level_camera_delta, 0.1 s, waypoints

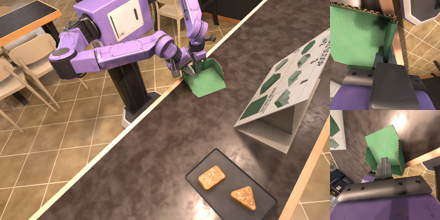R 36 551 625, 50 85 18, -85 52 -12, 0. L 70 624 729, -1 100 3, -33 -3 94, 14. Base. Camera 647, -12 78 61, 99 15 0

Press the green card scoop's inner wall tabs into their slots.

R460501533495509489500 L497502466499500500497 B500500500
